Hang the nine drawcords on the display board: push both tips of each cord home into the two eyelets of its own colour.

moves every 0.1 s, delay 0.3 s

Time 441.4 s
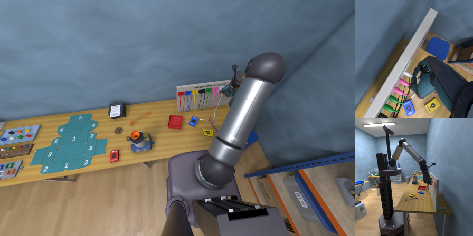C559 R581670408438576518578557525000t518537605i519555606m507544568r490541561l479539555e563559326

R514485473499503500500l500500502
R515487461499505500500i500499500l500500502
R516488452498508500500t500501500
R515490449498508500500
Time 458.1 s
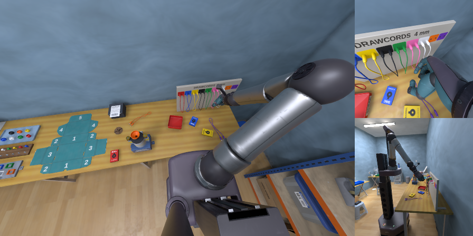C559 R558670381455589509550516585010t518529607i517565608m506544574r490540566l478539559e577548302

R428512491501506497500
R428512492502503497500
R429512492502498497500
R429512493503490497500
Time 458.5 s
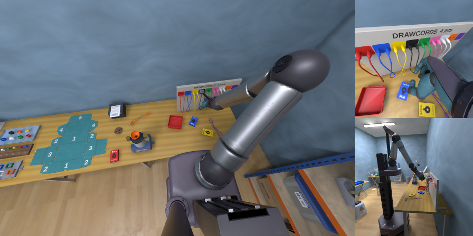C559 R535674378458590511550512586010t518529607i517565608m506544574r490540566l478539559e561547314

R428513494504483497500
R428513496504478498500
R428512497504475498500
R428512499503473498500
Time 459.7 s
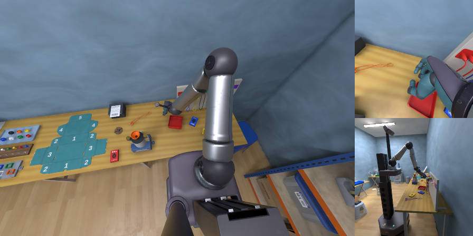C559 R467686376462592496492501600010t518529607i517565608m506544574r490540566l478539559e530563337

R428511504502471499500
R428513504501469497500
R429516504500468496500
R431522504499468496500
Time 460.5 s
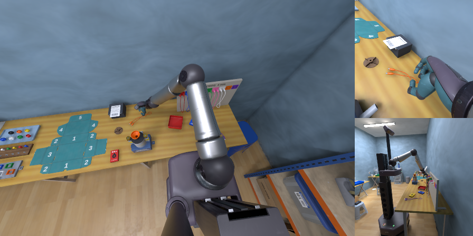C559 R421696378475594477433500574010t518529607i517565608m506544574r490540566l478539559e509587345

R489536501
R496522499501497501500
hold
hold
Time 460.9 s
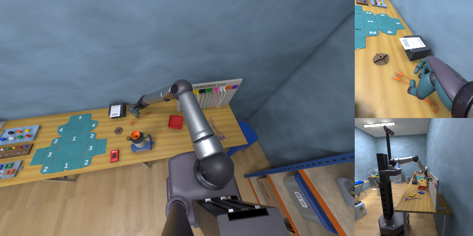C559 R409710378483594472416501554010t518529607i517565608m506544574r490540566l478539559e504608348

hold
hold
hold
hold
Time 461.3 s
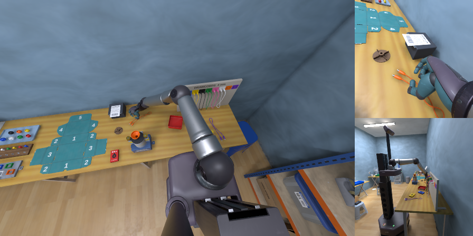C559 R408714378483595472415500553010t518529607i517565608m506544574r490540566l478539559e503611348

hold
R502498500
hold
hold
R502499499
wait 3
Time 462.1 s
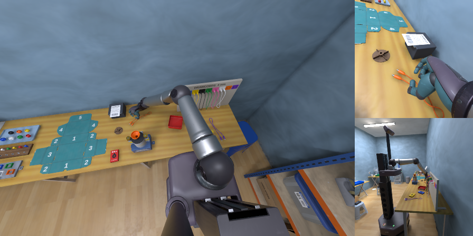C559 R409714379483595472415500553010t518529607i517565608m506544574r490540566l478539559e503610348

R494507487502500503500
R488515476504500505500
R485525469505501507500
R486527472505501507500
R491526480503501506500
R496521488
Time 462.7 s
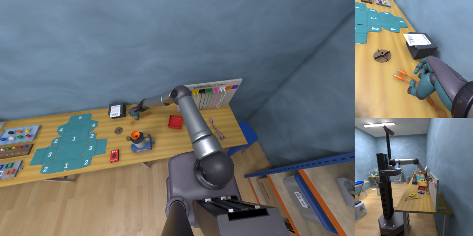C559 R406717375480595474415497553010t518529607i517565608m506544574r490540566l478539559e503614348

R504513492
R510507491500500500500
R516506488497500495500
R518505488494500491500
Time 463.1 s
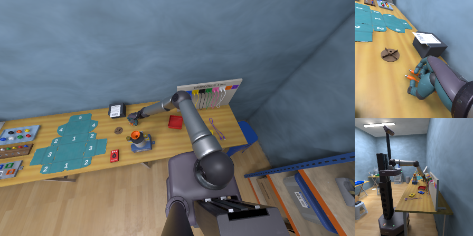C559 R403725369474594478416490554010t518529607i518565608m506544574r490540566l478539559e505622348

R516505490494500491500
R514506493i500500501
R512507499
R510504505
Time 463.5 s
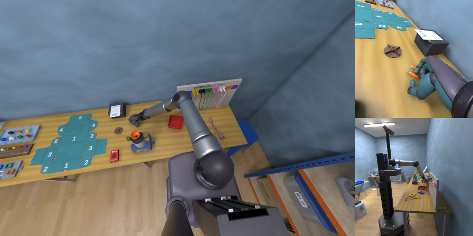C559 R406726366478594475416495554010t518529607i518565607m506544574r490540566l478539559e503618348

R509502508
R509502509
R507502507
Rt498504500i500495500
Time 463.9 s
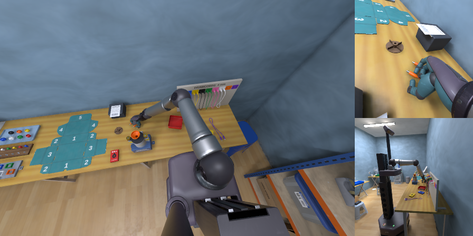C559 R410727366482594473416499554009t519530606i518564608m506544574r490540566l478539559e504617348

Rt499504500
hold
Rt499502501i500496501
Ri500496501
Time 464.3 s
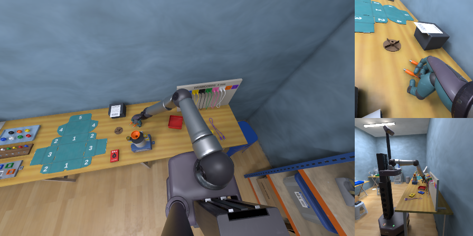C559 R411727368482594473416500554005t518533606i518561607m506544574r490540566l478539559e505617349

Rt499502501i500496501
Rt499502500i501495500
Rt499503500i500495500
Rt499503500i500495500
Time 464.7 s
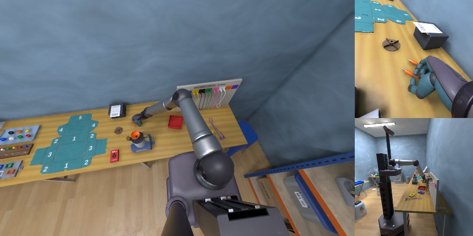C559 R411727368482594473416500554001t518535606i518558608m506544574r490540566l478539559e505617349

R502502499i500496500
Rt499503500i500496499
Ri501496499
Rt500504500i501495499
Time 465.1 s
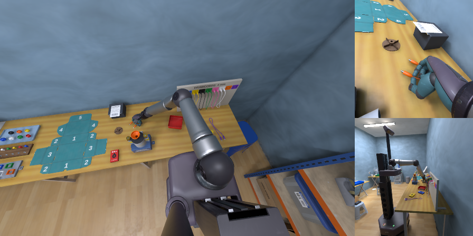C559 R411727368482595473416500554000t518537606i519553608m506544574r490540566l478539559e505617349

Rt500502499i501498499
Rt500508496i501492495m500500497r500500498l500501498
Rt501514492i502487491r500500497l501500497
Rt501516491i502486490m500500497l501501497
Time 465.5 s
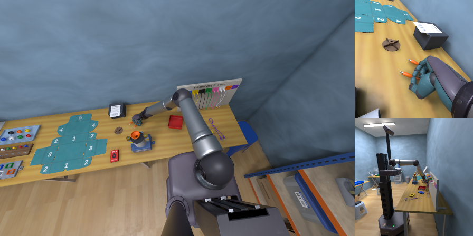C559 R411727368482595473416500554000t518538606i519552608m506544574r490540566l478539559e505617349

Ri503486491m500500497r500500497l501501497
Rm500500497r500500497
Rm500500497l500500498
Rm500500497r500500497l500500498
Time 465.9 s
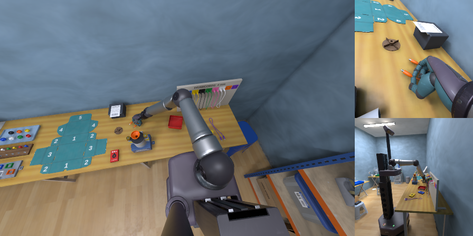C559 R412727368482594473416500554000t519538605i520551607m506544571r490540563l479539556e505617349

Rm500500497l500500498
Rm500500497r500501497l500501498
Rm500500497l500501498
Rm500500497r500501498
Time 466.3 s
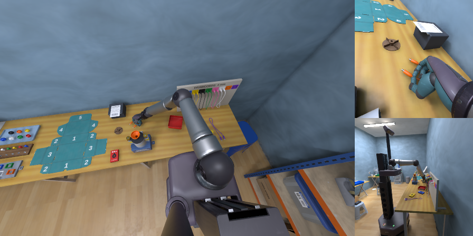C559 R412727368482594473416500554000t518538605i519551607m506544568r490540560l479540554e505617349

Rm500501498l500501499
Rm500501498r499501499l500501499
hold
Rr499501499
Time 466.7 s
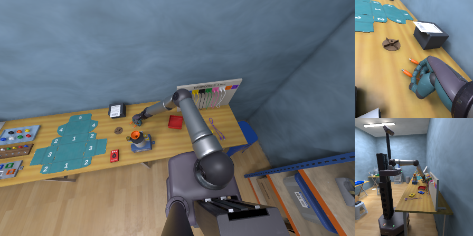C559 R412727368482594473416500554000t518538605i519551607m506544564r490541557l478541552e505617349

Rr500502499
hold
hold
hold
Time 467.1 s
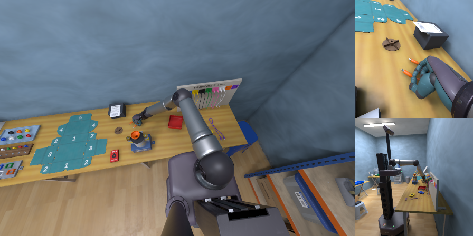C559 R412727368482594473416500554000t518538605i519551607m506545562r490542556l478542551e505617349

hold
hold
hold
hold
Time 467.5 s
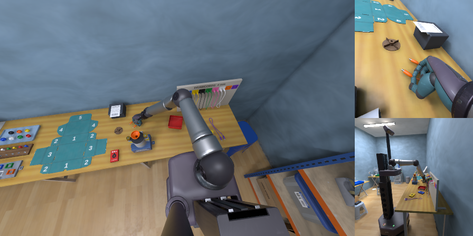C559 R412727368482594473416500554000t518538605i519551607m506545562r490543556l478542551e505617349

hold
hold
hold
hold
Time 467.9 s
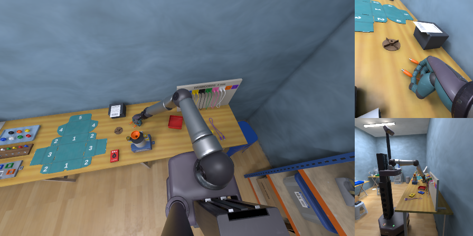C559 R412727368482594473416500554000t518538605i519551607m506545562r490543556l478542551e505617349

hold
hold
hold
hold
